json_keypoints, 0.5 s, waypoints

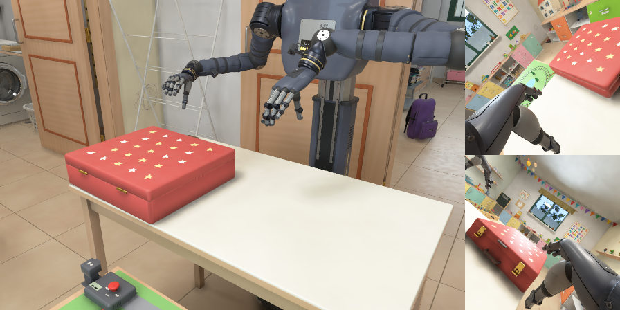R 323 -450 171, 60 22 -77, 72 26 64, 96, tips 15 -12 123, 21 105 124, 4 106 126, -13 107 122, -28 105 102. L 485 93 237, 8 -1 -100, -93 35 -8, 96, tips 15 12 123, 21 -106 124, 4 -106 125, -13 -107 122, -28 -105 102. Base. Camera 1341 560 533, -74 -55 -38, -60 80 0
{"right": {"points": [251.1, -476.4, 262.6, 281.7, -464.8, 133.4, 365.2, -434.4, 208.0], "thumb": [14.7, -12.0, 123.0], "index": [21.1, 105.4, 124.3], "middle": [4.1, 105.8, 125.7], "ring": [-12.6, 106.9, 121.5], "little": [-28.3, 104.5, 102.1]}, "left": {"points": [476.1, 94.3, 356.9, 431.2, 113.0, 232.8, 539.4, 72.1, 241.7], "thumb": [14.8, 12.0, 123.0], "index": [20.8, -106.1, 124.0], "middle": [3.9, -106.5, 125.2], "ring": [-12.5, -106.8, 121.9], "little": [-28.2, -104.7, 102.0]}, "base": [0.0, 0.0, 0.000]}

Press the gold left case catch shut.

{"done": true}
